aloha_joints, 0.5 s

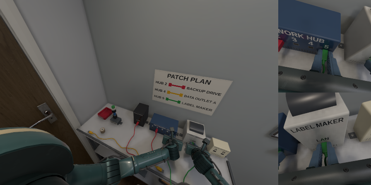R joints 18 26 -49 88 -15 -49 -116, 544 -163 814, 80 -1 -60, -2 -100 -1, 14. L joints 23 -4 -51 67 -32 -53 -114, 548 -32 814, 80 -2 -60, -2 -100 1, 14. Torso joints 488. Base. Camera 109 35 1436, 77 33 -55, 39 -92 0
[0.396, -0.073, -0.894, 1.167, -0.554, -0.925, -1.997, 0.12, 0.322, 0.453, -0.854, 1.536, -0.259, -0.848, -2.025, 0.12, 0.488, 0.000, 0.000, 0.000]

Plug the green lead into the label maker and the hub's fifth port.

[0.436, -0.092, -0.884, 1.095, -0.544, -0.889, -1.991, 0.00, 0.360, 0.433, -0.857, 1.474, -0.239, -0.820, -2.036, 0.00, 0.488, -0.001, 0.000, 0.000]
